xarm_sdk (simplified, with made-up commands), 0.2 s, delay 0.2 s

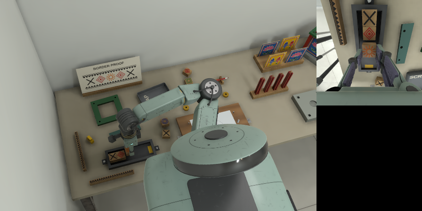R 468 200 73, 0 0 -100, 100 8 0, 35. Base. Camera -202 252 1446, 53 -13 -84, -21 -98 2
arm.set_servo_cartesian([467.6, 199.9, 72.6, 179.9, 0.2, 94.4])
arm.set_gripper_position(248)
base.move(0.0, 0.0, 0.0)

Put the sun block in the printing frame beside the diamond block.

arm.set_servo_cartesian([466.9, 199.1, 54.1, 179.9, -0.3, 93.9])
arm.set_gripper_position(9)
base.move(-0.2, 0.1, 0.0)
